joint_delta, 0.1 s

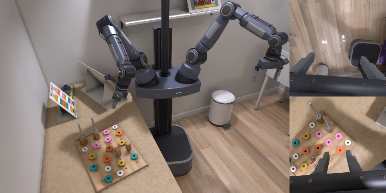R joints 24 22 26 106 -55 74 -48, 404 -351 1052, -10 -39 -92, -97 25 0, 40. L joints 31 13 -2 83 -17 73 -29, 388 498 1120, 0 0 -100, 0 -100 0, 110. Torso joints 587. Base. Camera 1331 -228 1730, -82 4 -57, 8 100 -5

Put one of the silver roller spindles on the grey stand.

R539495478515431441410500 B500500500
